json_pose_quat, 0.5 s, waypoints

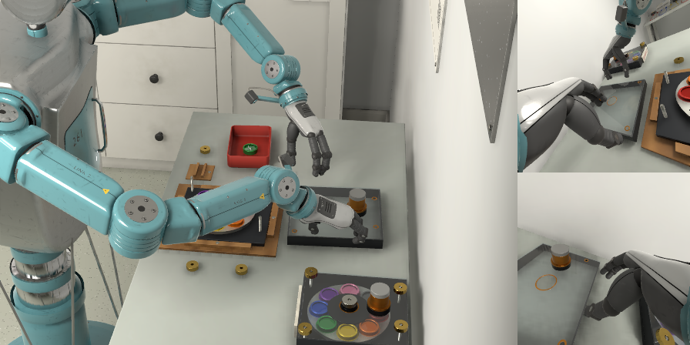R 678 -83 52, 5 42 -91, 99 -11 0, 70, tips 15 4 125, 24 89 126, 6 89 125. L 601 105 86, 2 -29 -96, -71 67 -22, 70, tips 15 -4 124, 23 -89 125, 6 -89 125. Base. Camera 690 -1465 1150, -10 82 -57, 99 12 -1
{"right": {"position": [0.678, -0.083, 0.052], "rotation": [0.145, -0.728, -0.650, -0.162], "gripper": 0.070, "thumb": [0.015, 0.004, 0.125], "index": [0.024, 0.089, 0.126], "middle": [0.006, 0.089, 0.125]}, "left": {"position": [0.601, 0.105, 0.086], "rotation": [0.046, 0.382, -0.913, 0.138], "gripper": 0.070, "thumb": [0.015, -0.004, 0.124], "index": [0.023, -0.089, 0.125], "middle": [0.006, -0.089, 0.125]}, "base": [0.000, 0.000, 0.000]}

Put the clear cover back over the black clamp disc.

{"right": {"middle": [0.006, 0.090, 0.125]}, "left": {"position": [0.663, 0.139, 0.065], "rotation": [0.115, 0.640, -0.743, 0.158], "index": [0.023, -0.090, 0.125]}}
